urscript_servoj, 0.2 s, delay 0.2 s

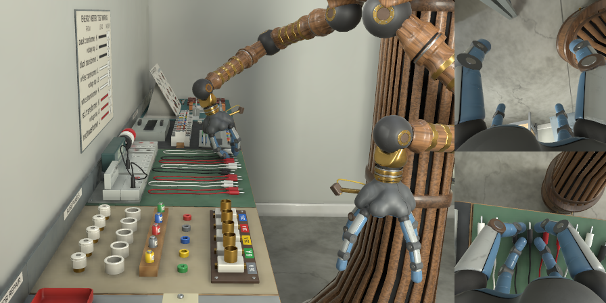R joints 64 76 -118 104 83 -87 -9, 469 -376 29, -40 -6 -91, 54 79 -29, 32, tips 0 -26 179, 25 0 179, 0 26 179, -26 0 179. L joints -25 -54 67 130 48 -97 96, 158 597 51, 0 0 -100, 45 -89 0, 195, tips 0 110 179, 110 0 179, 0 -110 179, -110 0 179. Torso joints 458. Base. Camera 550 1700 576, -3 -97 -25, -100 3 3
servoj([1.1195, 1.3293, -2.0569, 1.8157, 1.4540, -1.5123, -0.1493]) # right
rq_move(214) # right
set_thumb([0.000, -0.026, 0.179]) # right
set_index([0.025, 0.000, 0.179]) # right
set_middle([0.000, 0.026, 0.179]) # right
set_ring([-0.026, 0.000, 0.179]) # right
servoj([-0.4407, -0.9373, 1.1640, 2.2613, 0.8459, -1.6990, 1.6833]) # left
rq_move(0) # left
set_thumb([0.000, 0.110, 0.179]) # left
set_index([0.110, 0.000, 0.179]) # left
set_middle([0.000, -0.110, 0.179]) # left
set_ring([-0.110, 0.000, 0.179]) # left
set_torso([0.458])
set_base([0.000, 0.000, 0.0000])

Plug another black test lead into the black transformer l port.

servoj([1.1165, 1.3197, -2.0631, 1.8039, 1.4437, -1.5055, -0.1531]) # right
rq_move(215) # right
set_thumb([0.000, -0.024, 0.179]) # right
set_index([0.024, 0.000, 0.179]) # right
set_middle([0.000, 0.025, 0.179]) # right
set_ring([-0.025, 0.000, 0.179]) # right
